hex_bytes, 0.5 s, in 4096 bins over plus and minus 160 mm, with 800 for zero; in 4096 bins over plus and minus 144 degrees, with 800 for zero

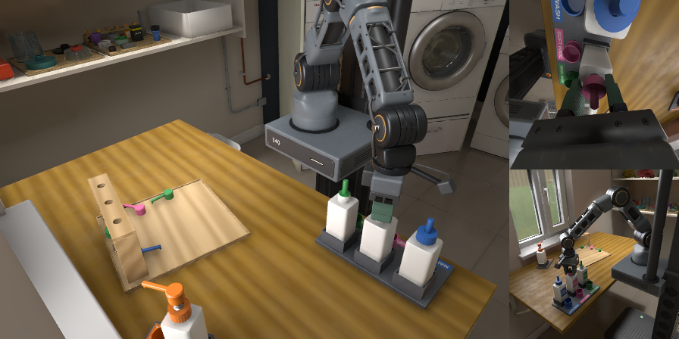R 237 482 566, 0 100 0, -42 0 -91, 35. Base. Camera 647, -3 55 84, 100 5 0

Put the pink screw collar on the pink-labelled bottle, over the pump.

80A8028068027FEB6BA31800800800
